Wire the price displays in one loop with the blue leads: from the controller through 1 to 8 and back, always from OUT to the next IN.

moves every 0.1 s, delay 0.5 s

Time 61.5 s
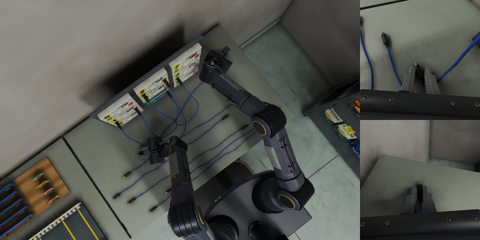C583 R548813368539571559583501444011e573740280 L451813253430571490486500599013e502717204

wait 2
R501492497500499499500 L501493499500501500500
R502483494500497499500 L502484500500503500500
R503470487500493500500 L504471501500506500500
R505463480500490500500 L508463501499508500500
R507459472500489500500 L513460501497510501500
R508461466499488499500 L516461501496511501500
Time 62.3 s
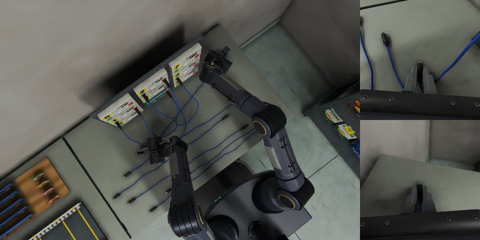C583 R548813367539571559583501444010e573739280 L451813253430571490486500599010e502717204

R509462461499487499500 L518463502496512501500
R509466460500487500500e539468471 L519466501496511501500
R509466459500487500500 L520467501495511501500
R509466458500486500500 L521466502495512501500
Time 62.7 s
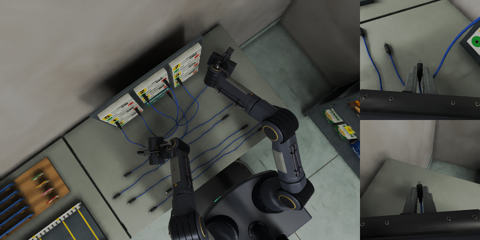C583 R549801361533570563588500453010e579729275 L454801254429571496495501600010e503711196

R506465458499485500500 L522465504494514501500
R502467460499484500500 L521467507494514502500
R496470463500482500500 L522470513494515502500
R491475468500481500500 L520475517494516503500
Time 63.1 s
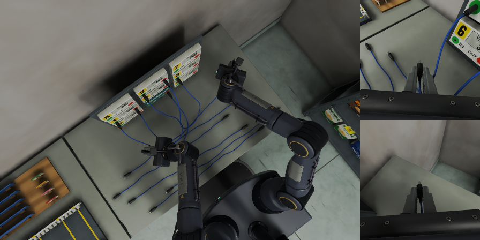C583 R553786346521570568596500471010e594712262 L461786255428570503512507599010e506705186

R484481477500481500500 L518481522494517503500
R478487484500481500500 L515487526494517503500
R471493492500481500500 L513494530494517504500
R466498497500481500500 L511499533494517504500
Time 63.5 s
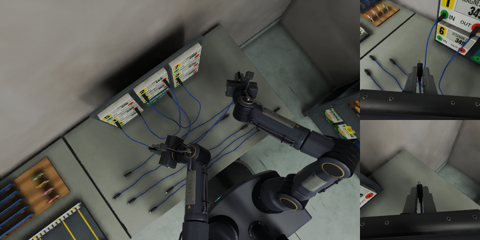C583 R555772329505571571600500493010e612703248 L470772258428569512531516594010e508702178

R464502502500481500500 L508502536495517504500e498508521
R462504506500481500500 L504503538495516504500e496510523
R462506512500483500500 L497506538496514504500
R465508518500486500500 L489509535497512504500
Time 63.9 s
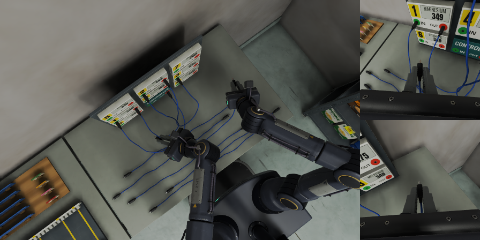C583 R547765320485570569598499521010e621702241 L477765268430568523552526581010e509702179

R470509522500490500500 L482511530498509503500
R476509523500493501500 L479510525498506502500
R483508520 L481508518499504501500
R488505514500498500500 L485505512
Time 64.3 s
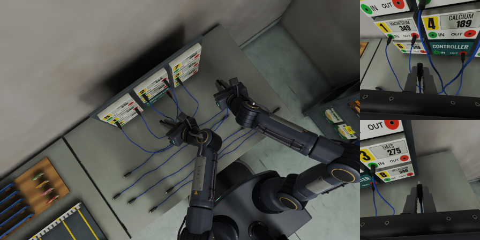C583 R532766322468571563588499547010e617702245 L480766284433566533567536565010e509705188

R494502506 L492502506
hold
hold
R500499499
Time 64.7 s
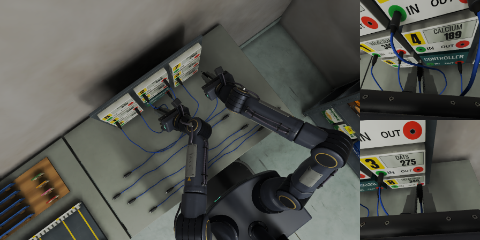C583 R520770331459571557581500558010e608706255 L473770296434565538573541555010e506711197

hold
R500499499
L499499498
hold
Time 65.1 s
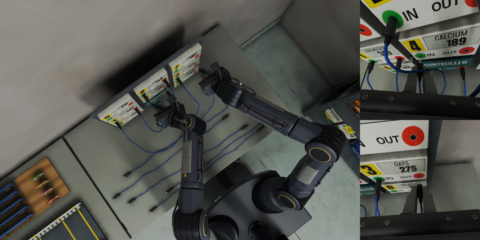C583 R518771334459571557581500559010e605709259 L470772299435565539573541554010e505713200

hold
hold
R498503502 L498502501500501500500
R496506505 L495505503
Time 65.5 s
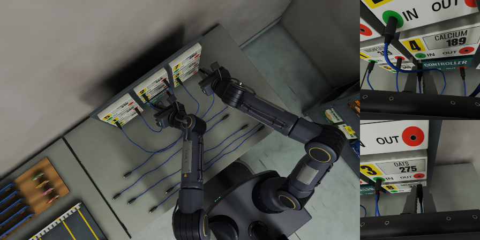C583 R518771334459571557581500559010e605709259 L470772299435565539573541554010e505713200

R495505507 L494505505
R495501507 L495502505
R495499506 L495500505
R495499506 L494499506
R493498508 L493499508
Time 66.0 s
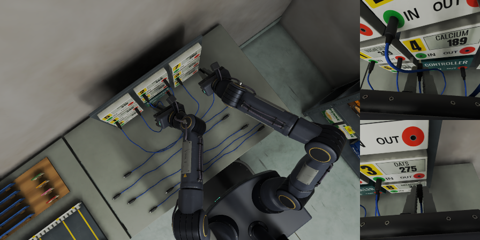C583 R518772335459571557581500559010e605709259 L469772299435565540574541554010e505713200

R492499510501500501500 L492499510500500500500
R493499509 L493499509
hold
hold
